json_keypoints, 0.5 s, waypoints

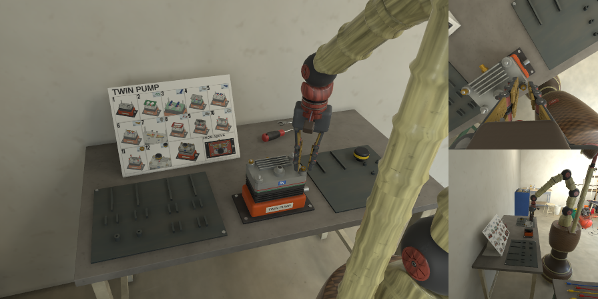R 464 73 973, 0 -1 -100, -42 -91 0, 22. Base. Camera -275 417 1582, 80 -12 -59, -15 -99 0
{"arm": {"points": [463.3, 73.9, 1093.0, 472.4, 92.4, 972.9, 454.7, 54.2, 973.1]}, "base": [0.0, 0.0, 0.000]}

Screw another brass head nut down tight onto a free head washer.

{"arm": {"points": [461.9, 80.0, 1093.0, 448.5, 95.3, 972.9, 476.4, 63.7, 973.1]}, "base": [0.1, 0.0, -0.001]}
